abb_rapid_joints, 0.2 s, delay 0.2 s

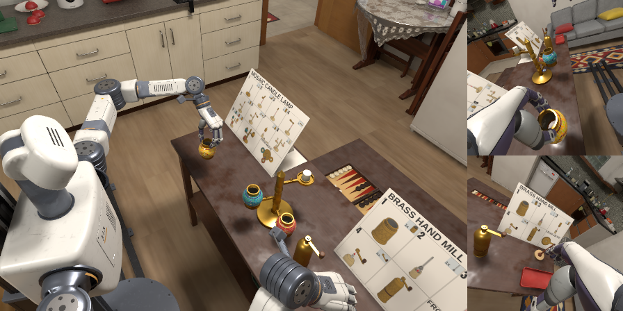R joints 78 49 -44 98 61 -99 34, 600 -291 311, 0 0 -100, 100 0 0, 96, tips 15 -12 123, 21 106 124, 4 106 125, -13 107 122, -28 104 102. L joints 81 85 -77 95 125 -74 -35, 453 402 178, -23 -20 -95, -68 73 1, 35, tips 15 -20 124, 23 -70 126, 6 -71 125, -10 -41 58, -21 -41 52. Torso joints 584. Base. Camera 360 -503 1044, 15 68 -72, 98 -21 0
T_ROB_R: MoveAbsJ [78.1,48.7,-43.7,98.3,60.9,-99.0,34.5], vmax, fine, tool0;
T_ROB_R: g_MoveTo 96.0;
T_ROB_R: Set_thumb [15.0,-12.0,123.1];
T_ROB_R: Set_index [21.1,105.7,124.2];
T_ROB_R: Set_middle [4.0,106.3,125.3];
T_ROB_R: Set_ring [-12.5,106.7,121.6];
T_ROB_R: Set_little [-28.1,104.4,102.2];
T_ROB_L: MoveAbsJ [80.8,84.9,-77.4,94.7,125.0,-74.0,-35.4], vmax, fine, tool0;
T_ROB_L: g_MoveTo 35.2;
T_ROB_L: Set_thumb [14.9,-20.5,124.2];
T_ROB_L: Set_index [23.3,-70.1,125.7];
T_ROB_L: Set_middle [5.7,-71.2,125.1];
T_ROB_L: Set_ring [-9.5,-40.6,58.0];
T_ROB_L: Set_little [-21.3,-40.6,52.4];
Set_torso [584.3];
Set_base [0.0,0.0,0.0];

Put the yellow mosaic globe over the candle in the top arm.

T_ROB_R: MoveAbsJ [78.1,48.8,-43.7,98.3,61.0,-98.9,34.5], vmax, fine, tool0;
T_ROB_L: MoveAbsJ [88.3,74.5,-73.2,92.1,117.4,-75.5,-14.9], vmax, fine, tool0;
T_ROB_L: g_MoveTo 20.7;
T_ROB_L: Set_thumb [16.8,-43.6,118.3];
T_ROB_L: Set_index [22.3,-57.2,122.5];
T_ROB_L: Set_middle [5.5,-60.1,121.3];
T_ROB_L: Set_ring [-10.1,-41.4,56.9];
T_ROB_L: Set_little [-21.2,-41.3,51.4];
Set_base [0.0,-0.1,0.0];
